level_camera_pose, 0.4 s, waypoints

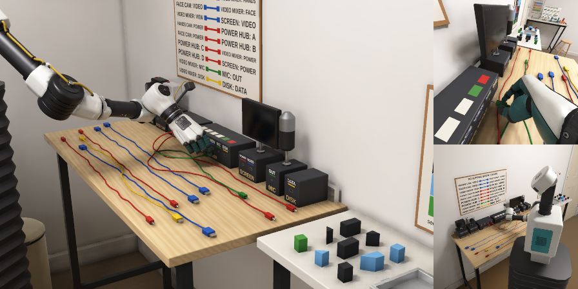R -43 554 1637, 42 87 25, 50 1 -87, 2, tips 16 33 124, 16 57 125, 7 45 63, -10 43 56, -22 41 51. Base. Camera 600, -1 31 95, 100 3 0
R489639659542587525550501413002t500500500i500500500m500500500r500500500l500500500 B500500500

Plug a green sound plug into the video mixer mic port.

R489639659542587525550501413000t500506499i501495498m500500501l500500501
